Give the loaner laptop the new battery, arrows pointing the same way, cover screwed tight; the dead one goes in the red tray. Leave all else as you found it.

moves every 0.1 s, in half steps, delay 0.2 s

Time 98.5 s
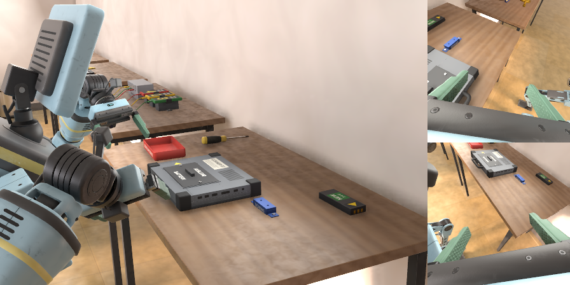C516 R461588468521556580595468498110e408604380 L437593595553561441423504436110e365621649

hold
R500496500e494494498 L500496500
R500488500e484472498 L498486499e496484500
R498476499e477454498 L498476499e493470502
R498464499e480446497 L498464499e493460502
R500454500e487442495 L500454500501500498500e498452499
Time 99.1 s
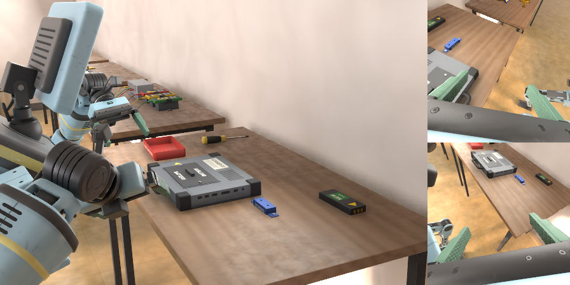C516 R461586468521556580595468498110e406601380 L436591595553561441423504436110e365619649

R500454500e491444497 L500454500e498454499
R500462500e493456497 L500462500e496460499
R500466500501500498500e494460498 L500464500e497462497
R500462500e493456497 L500462500e497460497
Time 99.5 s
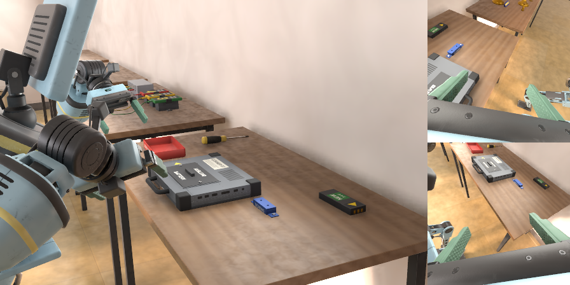C516 R461576468521556580595468497110e403588379 L436581595553561441423505436110e364610650

R500464500e494454498 L500464500e494460498
R500462500e497454497 L500462500e496460499
R500462500e497456497 L500462500e497460497
R500460500e497454497 L500460500e497458497
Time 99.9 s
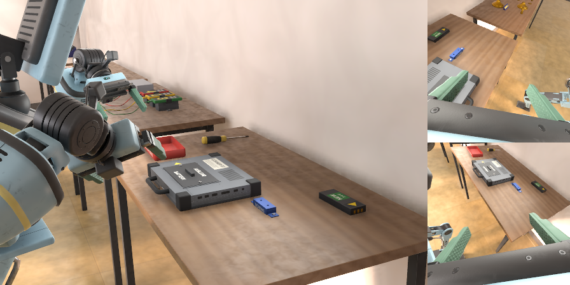C516 R461568468521556580594467497110e402579378 L436573595553561441423505436110e363601649

R500458500e497452497 L500458500e496456499
R500460500e497456497 L500462500e496458499
R500464500e497460497 L500466500e494462498
R500464500e497458497 L500464500e495462496
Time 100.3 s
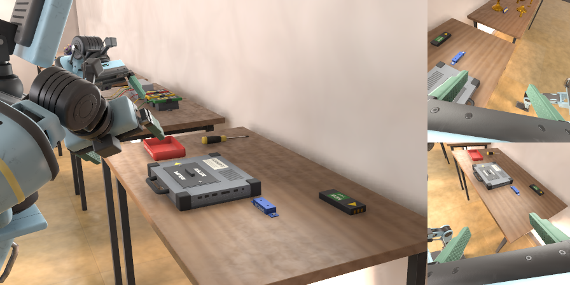C516 R461559468522556580594467497110e402569378 L436564595553561441423505436110e363592649

R500462500e497454497 L500460500e495458496
R500462500e495452496 L500460500e493456497
R500464500e495452496 L500464500e491458497
R500464500e495450496 L500466500e491458495
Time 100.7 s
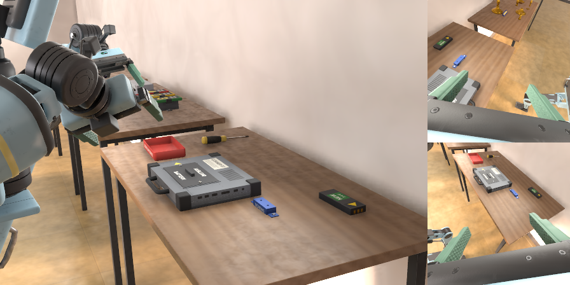C516 R461551468522556580594467497110e401559377 L436555595553561441423505436110e362583648

R502470501e493450495 L502470501e488460493
R502482501499500502500e491454495 L502482501e485470494
R501494503e494470498 L502496501499500502500e491486497
Re497488501 L502504501
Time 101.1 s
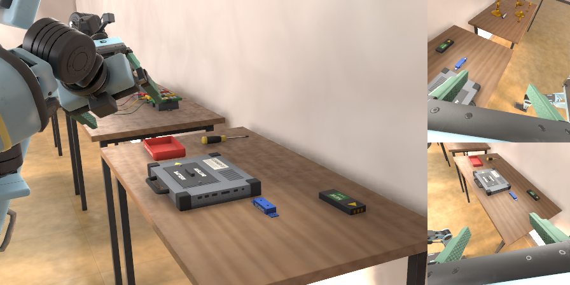C516 R461544468521556580594467497110e400548376 L436548595553560441423505436110e359574647

R500500500
L500496500
hold
hold
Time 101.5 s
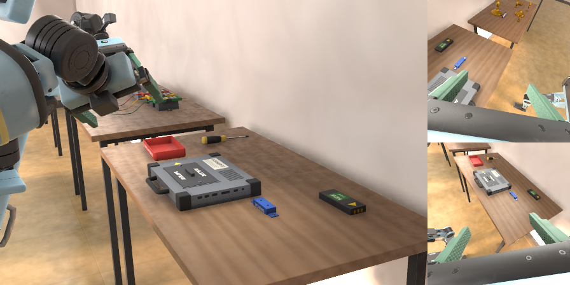C516 R461544468521556580595468498110e399544376 L437549595553561441423504436110e358572647

B503502499
B507507497
B513512495
B519517493
B525522491
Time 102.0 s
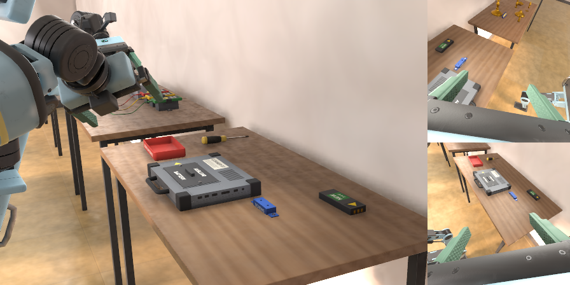C516 R462544469521556580595468497110e399545377 L437549596553561441423505436110e359572648

B529526489
B533529488
B536532487
B538534486
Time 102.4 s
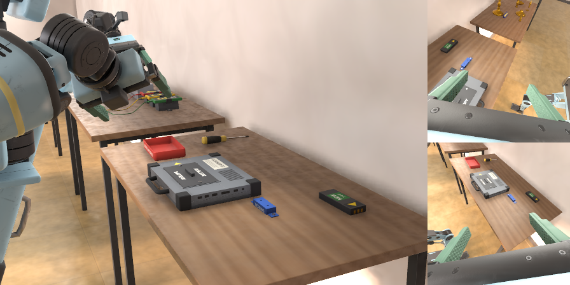C516 R465544479524556579595468495110e400545389 L444549607551561439421504438110e367572661

B539535485
B540535485
B541535485
B540535485
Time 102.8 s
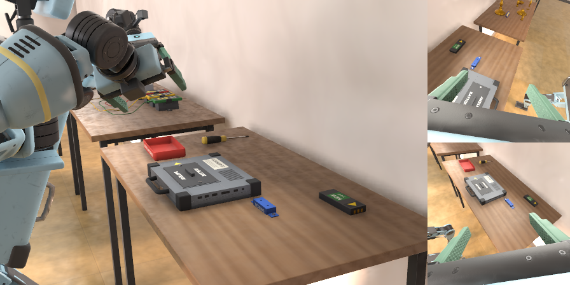C516 R471544496527556578594468491110e402545408 L455549625548561437419504442110e381572681

B538534485
B535531487
B531528488
B527524490
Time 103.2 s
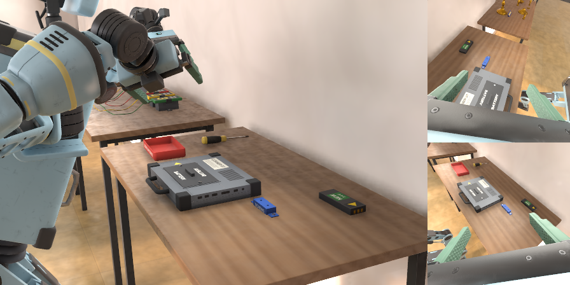C516 R479544515531556577594468486110e406545433 L470549644545561435416504446110e400572707

B523520491
B518516493
B512511495
B506505498
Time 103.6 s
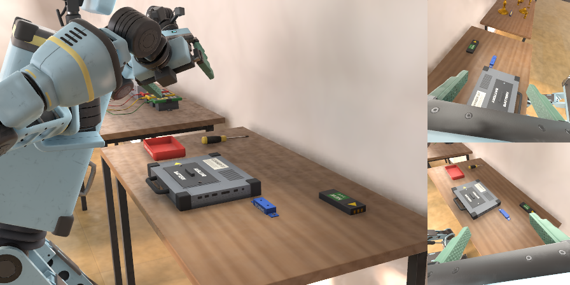C516 R484544526533556576593468483110e408545445 L479549655543561433414504449110e410572718

hold
hold
hold
hold
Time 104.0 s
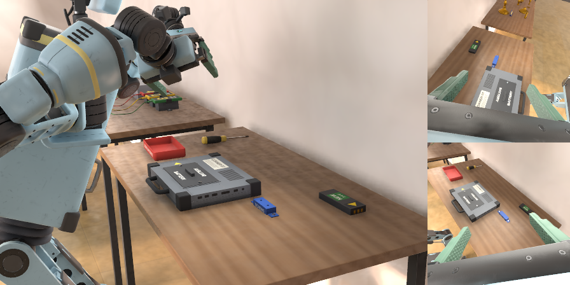C516 R485544528534556576593468483110e409545446 L481549657543561433414504449110e411572720

hold
hold
hold
L492482505509496503500
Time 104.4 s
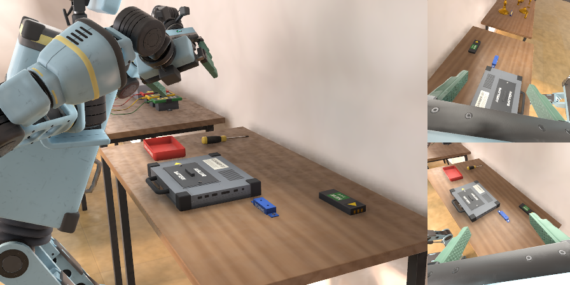C516 R485544528533556576593468483110e409545446 L480549657543561433414504449110e411572720

L482462513522492510500
L470438512533484514500
L461422507540474519500
L462418494542462520500
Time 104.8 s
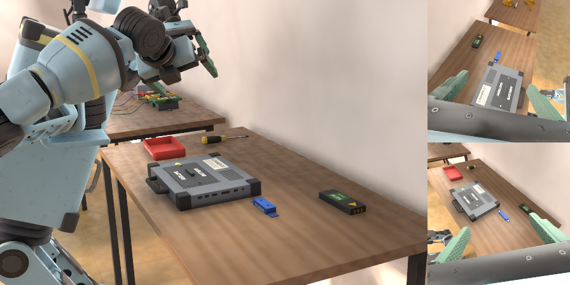C516 R485544528534556576593468483110e409545446 L477541659542572445417506444110e415561721

L469428480538454518500
L487452478532446512500e523378466
L502476488527440508500e490386475
L517498523519436501500e463410490
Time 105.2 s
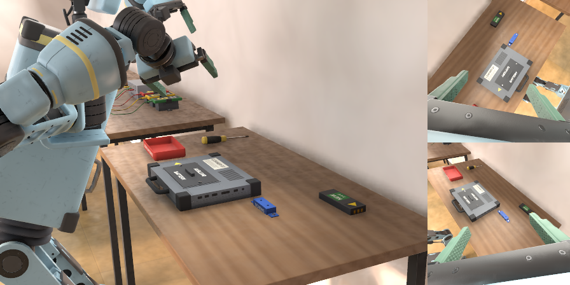C516 R485544528534556576593468483110e409545446 L470527656543587478434513426110e423540716

L524514562515436495500e447442506
L522518596512442492500e427460520
L514522616510448491500e424484527
L501518624508456490500e431506530
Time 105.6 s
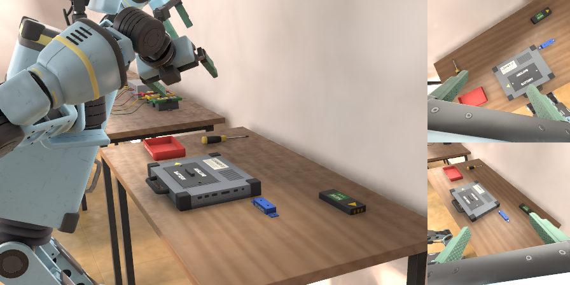C516 R485544527533556576593468483110e409545446 L474527664546588512475525406110e417520713

L489518620507462494500e442522530
L484518607506468496500
L482516587505476498500
L483510562504484500500
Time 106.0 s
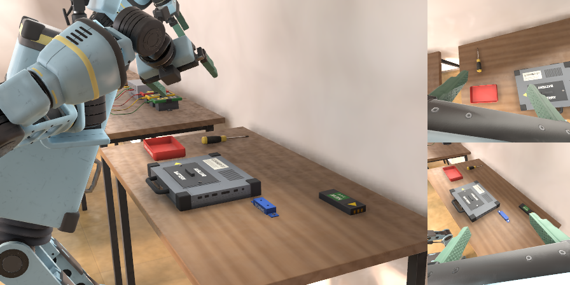C516 R485544528534556576593468483110e409545446 L473532693543584533511531406110e399522721

L486506542504488500500
L492504521
hold
hold
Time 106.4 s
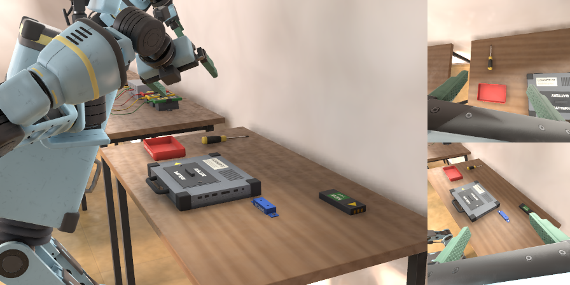C516 R485544528534556576593468483110e409545446 L470533703540583539520533408110e395525723

hold
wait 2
B500504494
B500512484
B501520473
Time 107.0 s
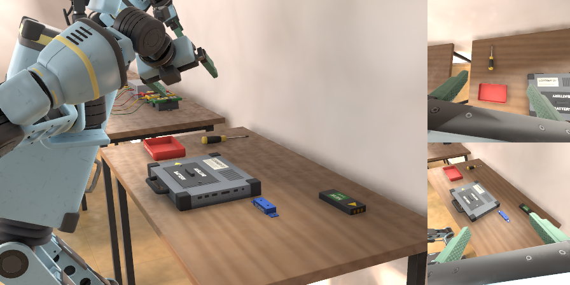C516 R485544528534556576593468483110e409545446 L470533703540583539520534408110e395525723

B501526465
B501528462
B501527465
B501522471
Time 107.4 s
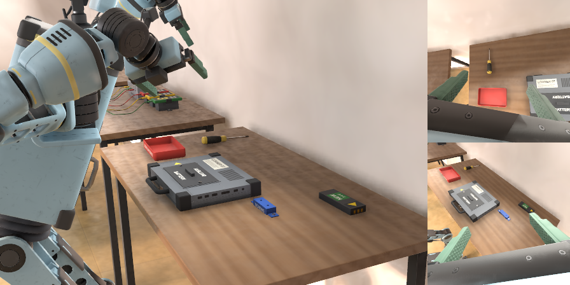C516 R478544528539556573592468476110e396545452 L476533704543583536513534407110e403525730

B500514481
hold
hold
hold
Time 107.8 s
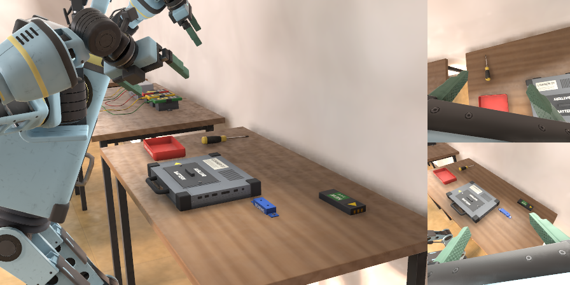C516 R470544531546556569589468468110e381545462 L484534706546583532504533406110e413525737

hold
hold
hold
hold
